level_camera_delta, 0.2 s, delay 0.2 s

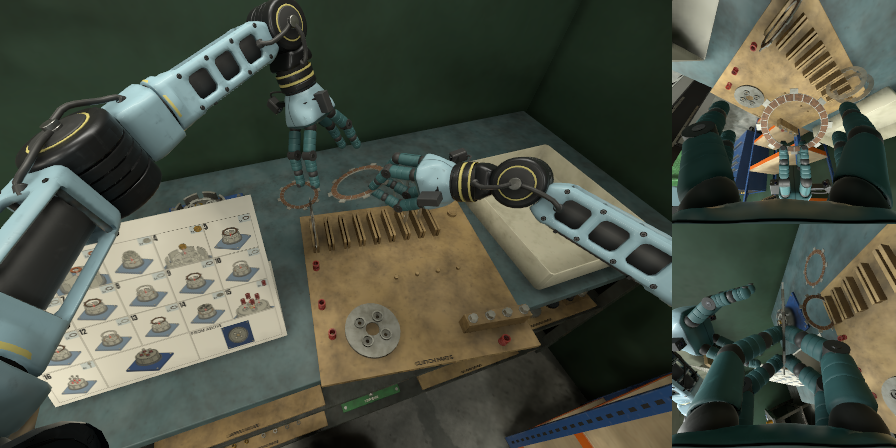R 81 385 422, -76 44 47, 37 90 -23, 0, tips 19 -6 130, 19 6 130, -19 6 130, -19 -6 130. L -14 368 465, 33 92 -21, 57 -2 82, 112, tips 19 66 131, 19 -65 131, -19 -66 131, -19 66 131. Base. Head 10 50. Camera 644, 0 76 65, 100 0 0

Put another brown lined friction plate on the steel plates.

R500500500500500500500t500520488i500468476m500469476r500531476 L539498492495494496499t500500499i500500500m500500500r500500500 B500500500
